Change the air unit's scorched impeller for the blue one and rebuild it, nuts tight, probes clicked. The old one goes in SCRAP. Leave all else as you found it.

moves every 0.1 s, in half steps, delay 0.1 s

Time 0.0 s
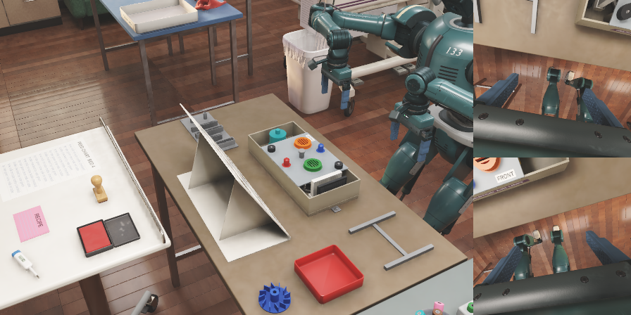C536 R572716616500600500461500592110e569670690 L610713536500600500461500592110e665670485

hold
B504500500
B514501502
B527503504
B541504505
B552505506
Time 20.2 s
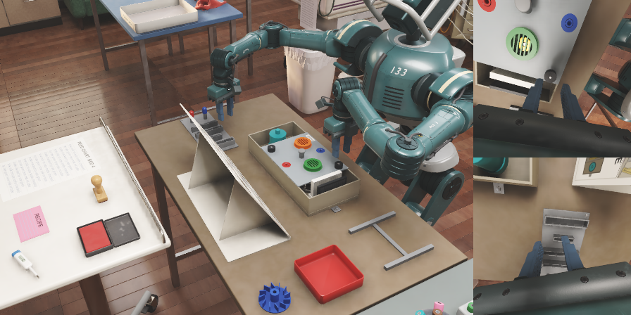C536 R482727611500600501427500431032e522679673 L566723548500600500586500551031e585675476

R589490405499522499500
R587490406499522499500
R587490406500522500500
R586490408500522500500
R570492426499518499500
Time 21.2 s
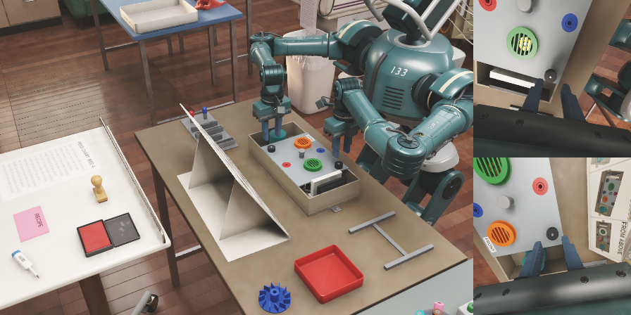C536 R516723574500600500410500456032e513678647 L566723548500600500586500552031e585674476

R500502500 L500502500
R500520500 L497518500
R500542500 L496540499
R500552500 L496550499
R500550500 L499546499
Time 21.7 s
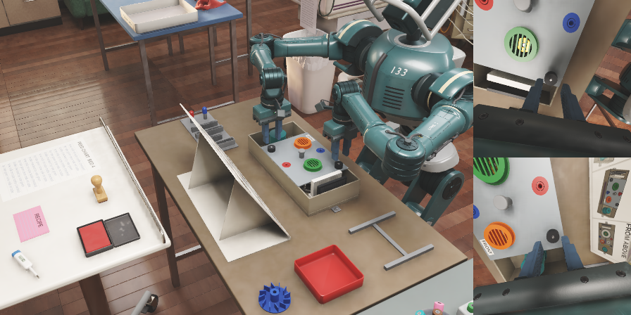C536 R516727574500600500410500456032e513681648 L565727548500600500586500552031e585676476

R500532500 L500530500
R499514501 L500512500
hold
R500500500500500500468 L500500500500500500469
hold
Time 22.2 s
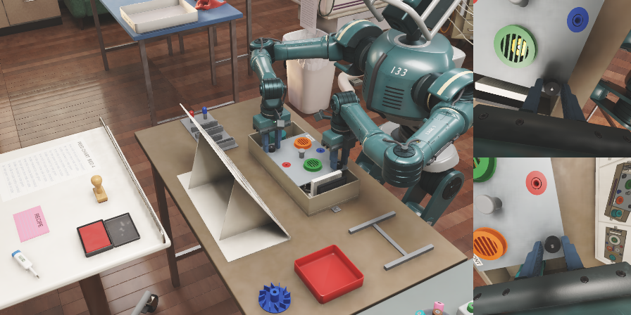C536 R516735574500600500410500456032e513684648 L565734548500600500586500552031e586680475

hold
hold
hold
hold
R500498500500450500500
R500498500501400499500
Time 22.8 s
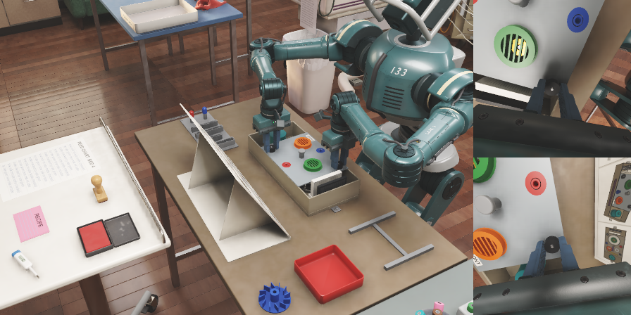C536 R516735574500600500410500456024e513684648 L565734548500600500586500552024e586680475

R500498500501378499500
R500498500500378500500e499486501
R501498501500376500500
R500500500500376500500
R500500500500378500500
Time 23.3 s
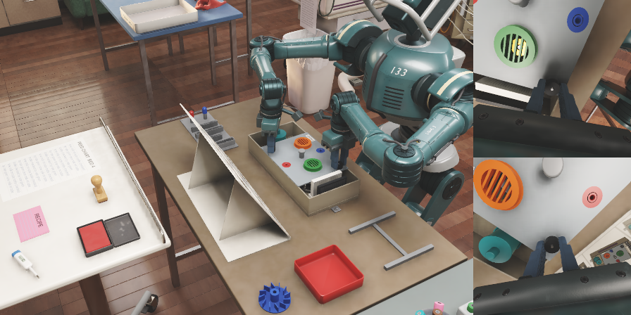C536 R516735574500600500491500400024e513682648 L565734548500600500586500552024e586680475

R500500500500378500500 L500500500500492500500
R500500500500376500500 L500500500500452500500
R500500500501376501500 L500500500500404500500
R500500500501376501500 L500500500500380500500
R500500500501378501500 L500500500500378500500
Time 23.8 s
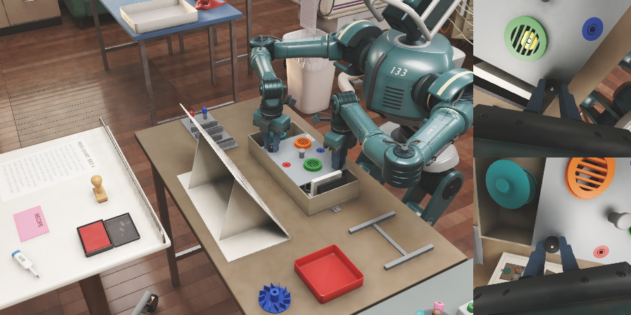C536 R516735574500600500586500448024e513682648 L565734548500600500563500577023e586681475

R500500500501378501500e499488501 L500500500500378500500
R500500500501376501500 L500500500500376500500
R500500500501376501500 L501500501499376501500
R500500500500376500500 L501500501499376501500
R500500500500376500500 L501500501500376500500
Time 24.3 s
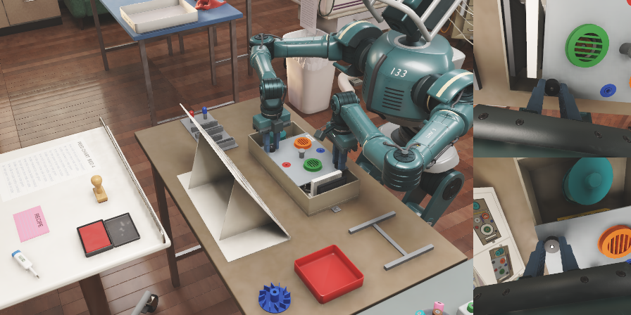C536 R516735574500600500584500554024e513680648 L565734548500600500458500591023e586683475

R500500500500376500500 L501500501500376500500
R500500500500378500500 L501500501500378500500
R500500500500378500500e500492500 L500500503500378500500e499502501
R500500500500378500500 L500500503500378500500
R500500500500376500500 L499500501500376500500
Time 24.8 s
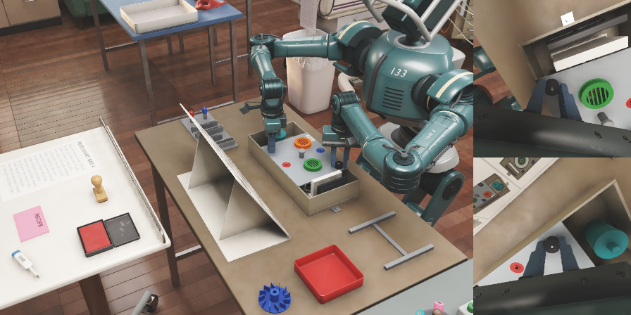C536 R516735574500600500488500599024e513680648 L565734547500600500400500502023e586685476

R500500500500376500500 L499500501500376500500
R500500500500392500510 L499500501500376500500
R500500500500476500506 L499500501500378500500
R500500500500566500500 L499500501500378500500
R500500500500614500500e500498497 L499500501500378500500
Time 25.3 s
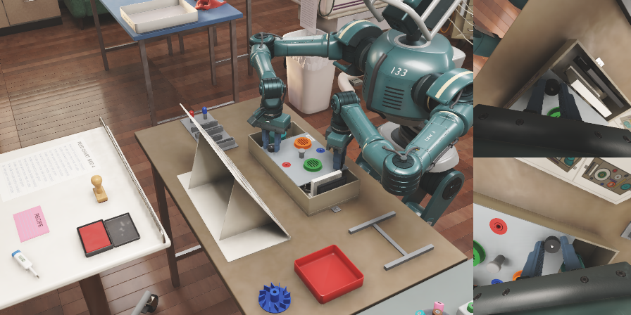C536 R516734574500600499418501557030e513679649 L565734548500600500455500411023e586687476

R500500500500622500500 L499500501500378500500
R500500500500622500500 L499500501500376500500
R500502500500624500500 L499502501500376500500
R500500500500624500500 L499502501500376500500
R500500500500624500500 L499502499500392500510
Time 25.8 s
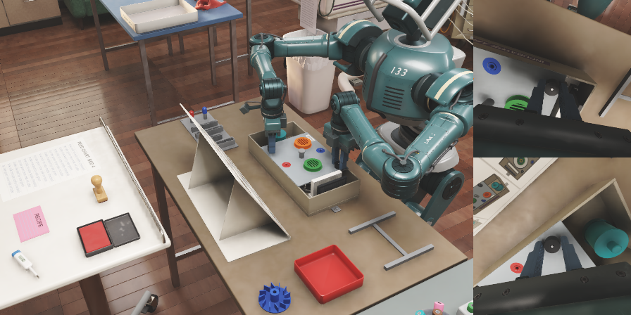C536 R516735574500600500511500599030e513680648 L565734548500600500561500421023e586690476

R500500500499624501500e500498500 L500502500500476500507
R500500500499624501500 L500500500500566500500
R500500500500624500500 L500500500500614500500
R500500500499622499500 L500500500500622500500
R500500500500622500500 L500500500500624500500e498482496
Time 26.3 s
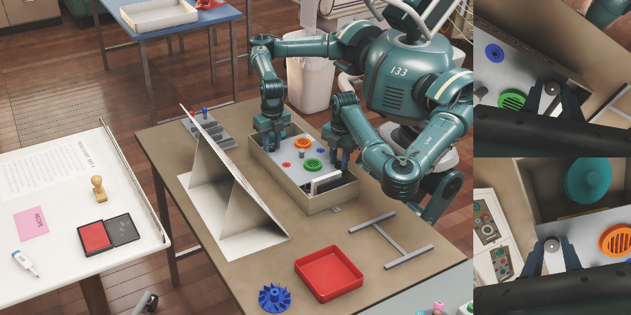C536 R516735573499600500594500533030e513681648 L565734548500600500560500420030e586690476

R500500503500622500500 L500500500500624500500
R500500500500624500500e500500500 L500500500500624500500
R500500500500624500500 L500500500500622500500
R500500500500622500500 L500500500500622500500
R500500500499622501500 L500500500500622500500
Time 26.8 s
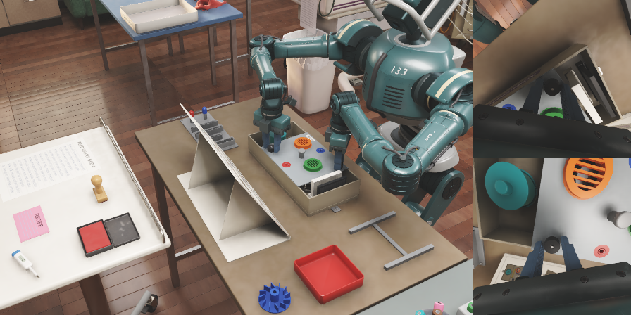C536 R516735574500600501570500429030e513681648 L565734548500600499454500411030e586686476

R500500500499624501500 L500500500501624499500
R500500500500624500500e500502500 L500500500501624499500
R500500500501624499500 L500500500500624500500
R500500500500622500500 L500500500500622500500
R500500500500622500500 L500500500500622500500
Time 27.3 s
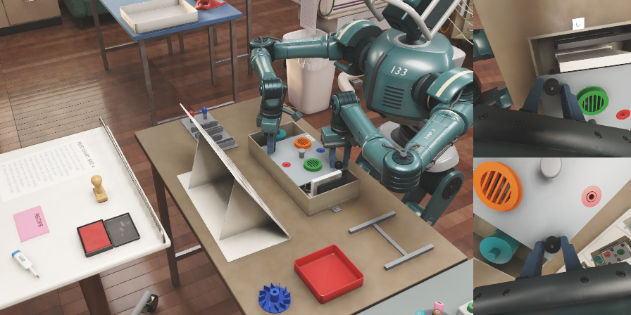C536 R516734574500600500467500406030e513683648 L565734548500600499400500503030e586684476

R500500500500606500470e500500497 L500500500501622499500
R500500500500524500500 L500500500501624499500
R500500500500434500500 L500500500500622500500
R501500501500388500500 L500498500500622500500
R500500500500376500500 L500500500500624500500
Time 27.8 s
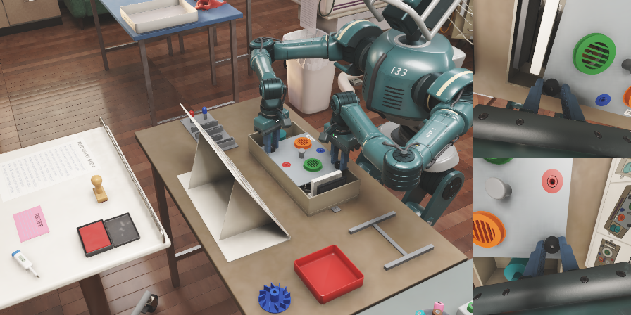C536 R516735574500600500431500428023e513683648 L565734548500600500459500591030e586683476

R500500500500376500500 L500500500500624500500
R500500500500376500500 L500500500500624500500
R500500500500376500500e500492497 L500500500501624499500
R500500500500386500500 L500500500501614499500
R500500500501428501500 L500500500500572500500
